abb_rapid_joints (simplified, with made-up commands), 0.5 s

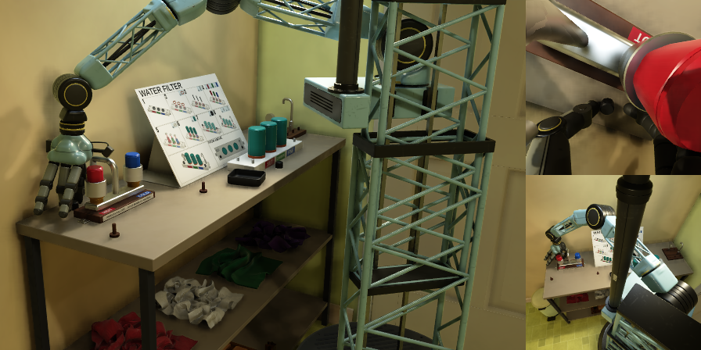R joints -75 70 26 64 -31 48 -56, 88 869 878, -2 7 -100, -94 34 4, 40, tips 0 -36 176, 30 125 157, 0 27 178, -30 124 158. Torso joints 637. Camera -1373 762 1400, 92 -25 -30, -25 -97 3
MoveAbsJ [-74.9,70.3,25.7,64.1,-31.2,48.0,-55.7], v10, fine, tool0;
g_MoveTo 39.9;
Set_thumb [0.0,-35.8,175.7];
Set_index [30.3,124.6,157.0];
Set_middle [0.0,27.4,177.5];
Set_ring [-30.3,123.7,157.7];
Set_torso [637.3];

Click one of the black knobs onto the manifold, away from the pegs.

MoveAbsJ [-74.4,70.4,26.1,64.1,-31.0,48.0,-56.2], v10, fine, tool0;
g_MoveTo 28.4;
Set_thumb [0.0,-28.5,175.8];
Set_index [30.3,124.4,156.4];
Set_middle [0.0,21.6,177.9];
Set_ring [-30.3,124.5,156.4];
